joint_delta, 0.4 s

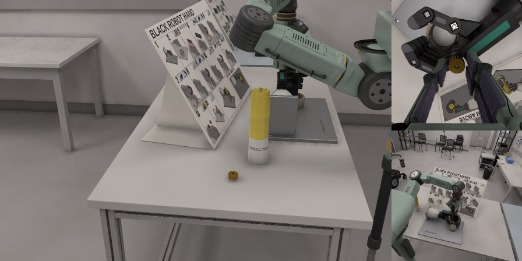R joints -8 112 72 114 62 97 109, 456 -330 175, 0 0 -100, 65 76 0, 30. Torso joints 619. Base. Camera 512 1155 609, 15 -89 -43, -99 -16 -2

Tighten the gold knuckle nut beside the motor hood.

R498503504499496496018500 B500500500
